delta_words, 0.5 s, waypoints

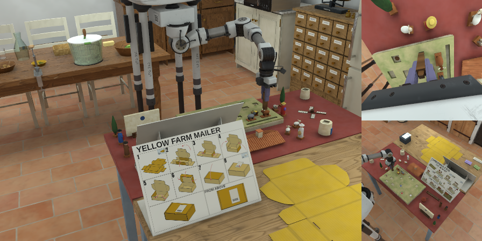R 381 746 1649, 1 100 0, 37 0 -93, 17. Base. Camera 847, -2 46 89, 100 5 0

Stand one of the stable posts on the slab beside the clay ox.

R down 6 tipaway 0 close 17 B500500500
